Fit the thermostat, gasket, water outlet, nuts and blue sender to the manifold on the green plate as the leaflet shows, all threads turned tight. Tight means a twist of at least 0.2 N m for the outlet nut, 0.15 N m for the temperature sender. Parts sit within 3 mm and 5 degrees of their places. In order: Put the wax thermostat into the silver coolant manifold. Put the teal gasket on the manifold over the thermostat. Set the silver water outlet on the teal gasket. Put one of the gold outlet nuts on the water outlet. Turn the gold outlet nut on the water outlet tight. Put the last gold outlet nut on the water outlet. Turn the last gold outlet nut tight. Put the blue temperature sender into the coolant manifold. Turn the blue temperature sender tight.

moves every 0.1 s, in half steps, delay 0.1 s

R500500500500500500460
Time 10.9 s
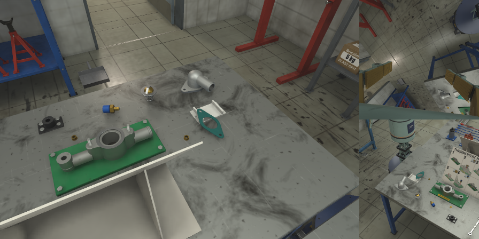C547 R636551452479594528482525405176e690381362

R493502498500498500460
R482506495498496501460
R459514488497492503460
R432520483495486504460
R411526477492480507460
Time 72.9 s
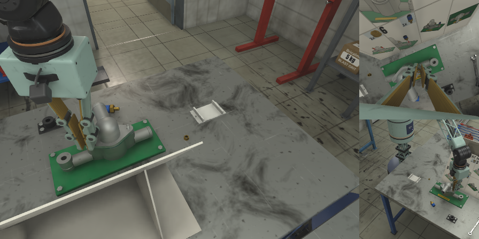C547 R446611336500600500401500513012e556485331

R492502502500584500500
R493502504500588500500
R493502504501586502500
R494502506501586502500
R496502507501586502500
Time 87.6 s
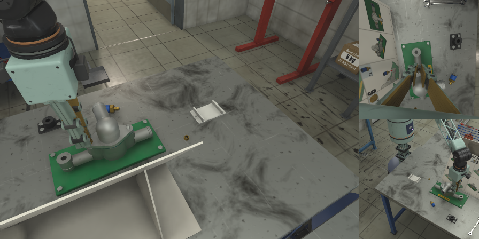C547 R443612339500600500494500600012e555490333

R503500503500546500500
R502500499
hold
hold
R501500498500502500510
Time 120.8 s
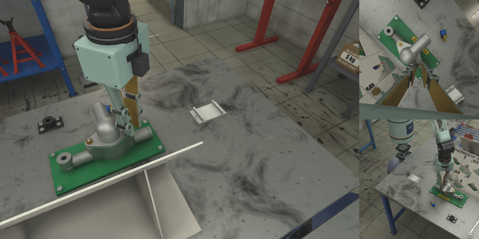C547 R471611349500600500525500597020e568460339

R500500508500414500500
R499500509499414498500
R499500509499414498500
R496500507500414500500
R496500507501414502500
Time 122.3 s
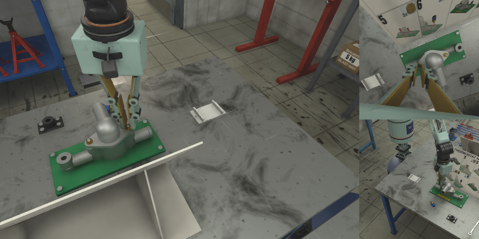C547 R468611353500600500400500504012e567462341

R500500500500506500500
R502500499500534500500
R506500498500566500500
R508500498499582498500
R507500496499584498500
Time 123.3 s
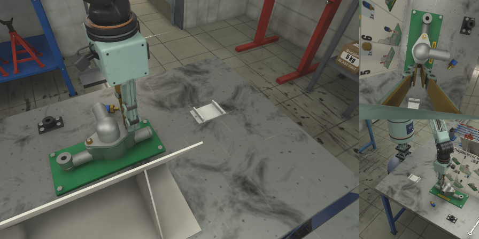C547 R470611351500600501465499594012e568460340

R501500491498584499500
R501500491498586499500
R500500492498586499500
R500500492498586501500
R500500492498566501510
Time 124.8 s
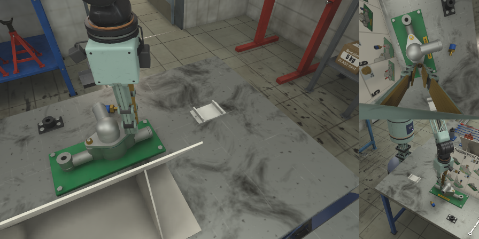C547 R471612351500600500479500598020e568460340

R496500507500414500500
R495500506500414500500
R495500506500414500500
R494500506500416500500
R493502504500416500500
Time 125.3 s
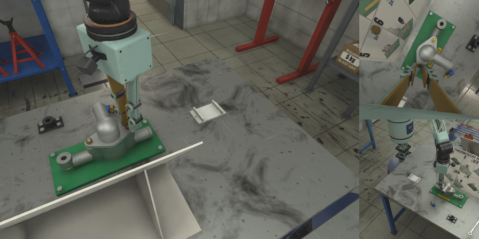C547 R469611353500600500416500555020e567461341

R492502502500414500500
R494500502500420500480
R496498501501450502500
R498500501501480502500
hold
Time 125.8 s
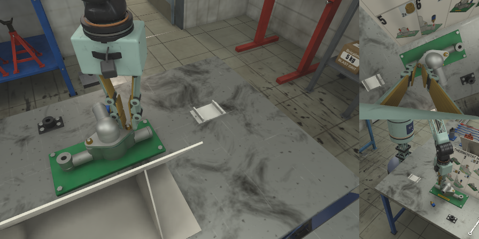C547 R468611353500600500400500504020e567462342

hold
hold
hold
hold
R500500500500506500500
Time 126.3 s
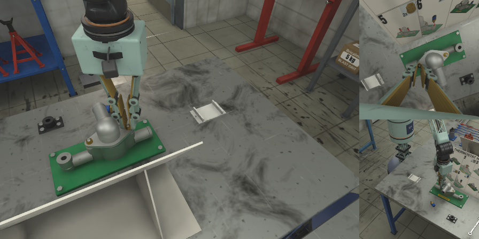C547 R468611353500600500400500504012e567462342

R502500499500534500500
R506500498499566498500
R507500496499584498500
R507500496499586498500
R506500494499586498500
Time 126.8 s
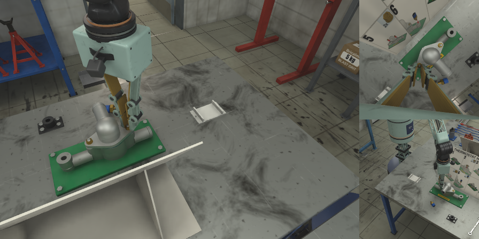C547 R470612353500600500417499556012e567461341

R506500494499586498500
R504500493499586498500
R504500493499586498500
R504500493498586501500
R501500491498584501500
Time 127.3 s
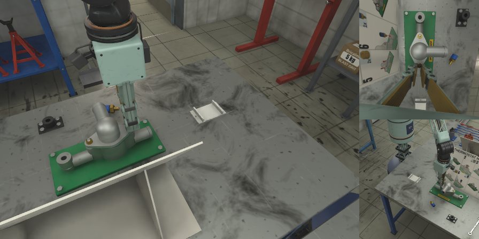C547 R471612351500600501480499598012e568460340

R501500491498584501500
R500500492498586499500
R498500492498586499500
R498500492498566499510
R499500496498534501508
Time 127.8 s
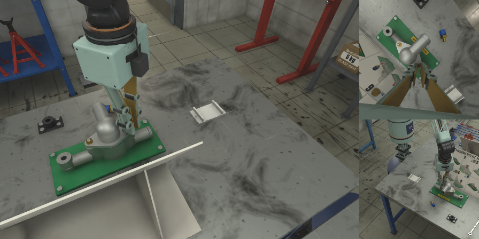C547 R470612349501600501550499587012e567461339

hold
hold
hold
R500500500
R500500500500482500500
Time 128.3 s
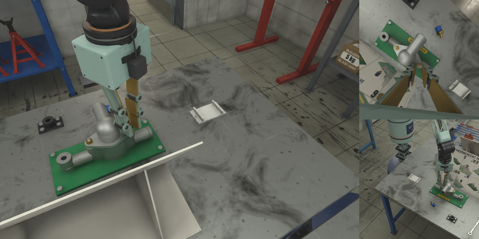C547 R470612349500600500553500585020e567461339

R503500503500450500500
R504500505500426500500
R502500508500416500500
R500500508500414500500
R499500509500416500500
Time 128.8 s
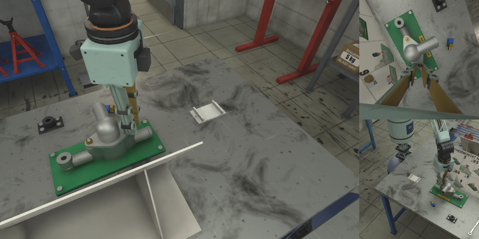C547 R471612350500600500495500600020e568460340

R499500509500416500480
R498500507500438500500
R499500502500470500500
hold
hold
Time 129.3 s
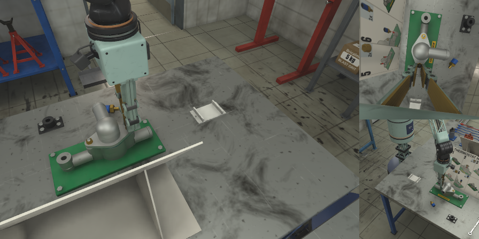C547 R470612352500600500453500588012e567461341

R501500498500520500500
R503500495500548500500
R502500493500566500500
R501500491500572500500
R500500494499556498500
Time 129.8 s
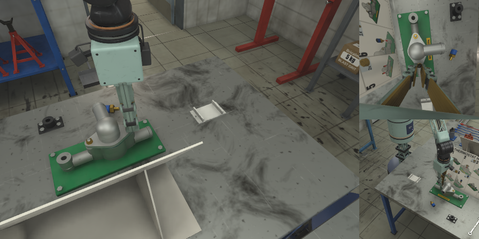C547 R471612351500600501491499600012e568460340

R501500496498530499500
hold
hold
R501500498500522500500
R501500496500538500500
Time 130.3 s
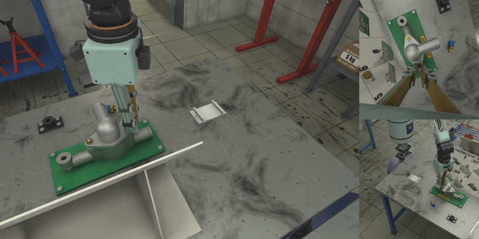C547 R471612350500600500508500600013e568460340

R499500496500530500500
hold
hold
R499500498498502501510
R499500498498502501507
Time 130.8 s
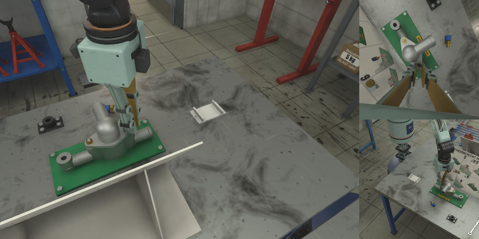C547 R471612350500600500521500598013e567461340

hold
hold
hold
hold
hold
R501500504500466500500
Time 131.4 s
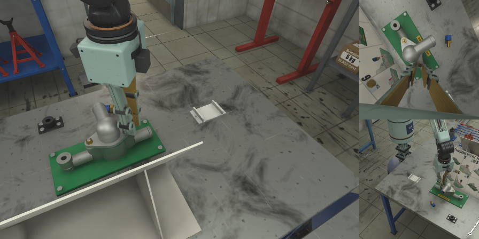C547 R471612350500600500521500598020e568461340

R502500506500436500480
R502500506500446500500
hold
hold
hold
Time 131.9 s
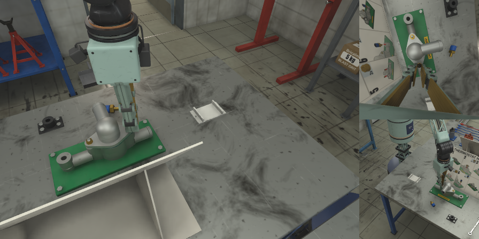C547 R471612351500600500490500599012e568460340

hold
R499500498500502500500
R499500498500516500500
R501500496500530500500
R501500496500528500500
hold
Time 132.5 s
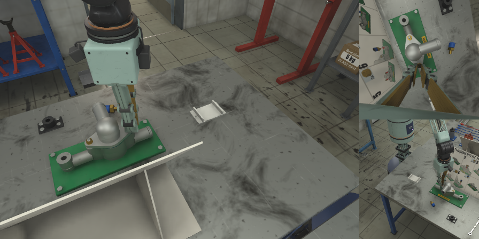C547 R471612350500600501503499600012e568460340

hold
hold
R500500500500502500510
R499500498500502500507
hold
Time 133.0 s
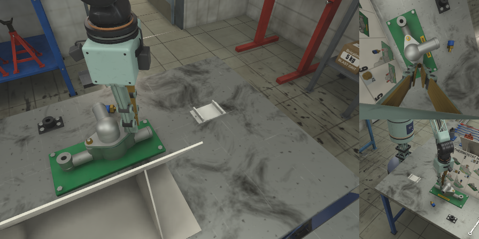C547 R471612350500600501505499600019e568460340

hold
hold
hold
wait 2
R501490502
R501474502
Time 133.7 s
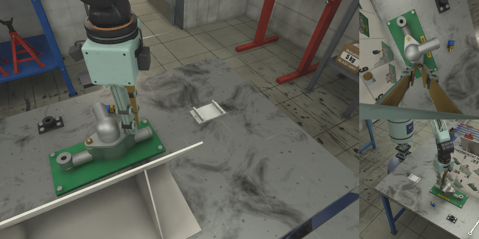C547 R471611350500600500505500600020e568460340

R496454507499500504500
R487442519499498511500
R471448549500496519500
R454464575499494525500
R442490591500494527500
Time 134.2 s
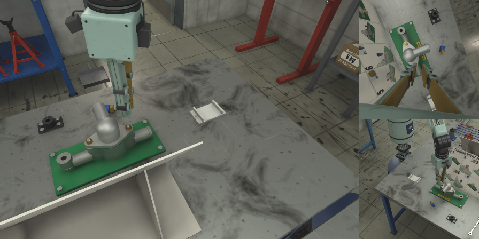C547 R465599359488599500503500600020e573452345

R439512594501494529500
R439534588501494531500
R444548582502494533525
R453560565501494531500
R464566547500496527500
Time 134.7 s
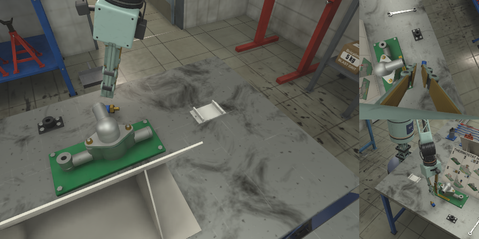C547 R450608380466594498497501600029e572459359

R479556525501498518500
R488536510
R496516501502500506500
hold
hold
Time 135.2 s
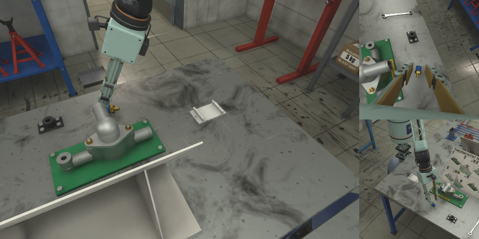C547 R447616383458591498496500600045e570463362

R499500498
hold
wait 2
R499502498
hold
hold
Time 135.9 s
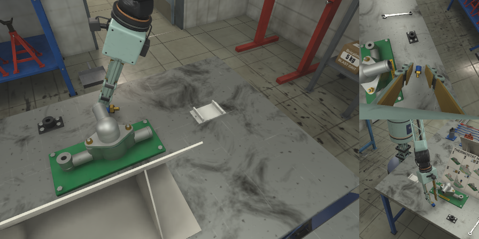C547 R447616383458591498496500600045e570463362

hold
R498508501500500500490
R494520500
R489536499
R489544499
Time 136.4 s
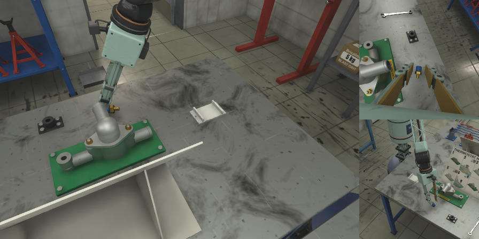C547 R446620383459591498496500600035e568467362

R492542500
R492530500
R496522499
R496518499
R498510499
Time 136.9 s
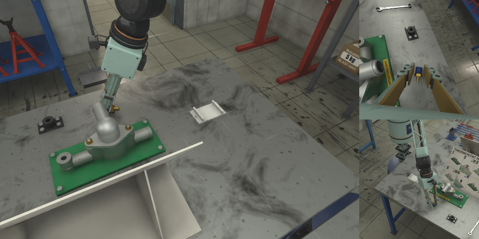C547 R444628383459591498496500600035e565473362

hold
R500500500501500502490
R500500500500500500465
R500500500
R500500500500500500500
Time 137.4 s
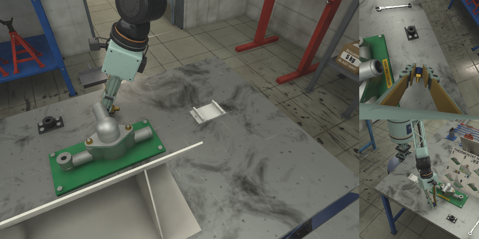C547 R444628383458591498496500600023e565473362

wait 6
R501500502
hold
hold
hold
R502488499
